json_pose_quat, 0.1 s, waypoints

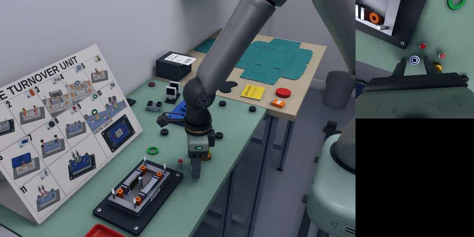R 429 192 878, 0 0 -100, 50 -87 0, 47. Base. Camera 157 808 1467, 39 -74 -54, -88 -48 1
{"arm": {"position": [0.429, 0.192, 0.878], "rotation": [0.001, -0.966, -0.257, 0.001], "gripper": 0.047}, "base": [0.000, 0.000, 0.000]}

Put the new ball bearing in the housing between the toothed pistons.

{"arm": {"position": [0.429, 0.193, 0.874], "rotation": [0.002, -0.966, -0.257, 0.001]}, "base": [0.000, -0.001, 0.000]}
